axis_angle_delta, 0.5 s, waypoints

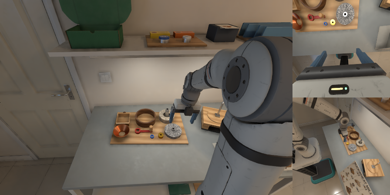R 459 -44 290, 0 8 -100, 0 -100 -8, 97. Base. Camera 10 147 784, 79 -3 -61, -3 -100 0

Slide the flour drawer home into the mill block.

position: 8.9 8.5 -4.9; rotation: 0.98 -0.17 0.00 5.3; gripper: 9.1
base: 0.0 0.0 0.0
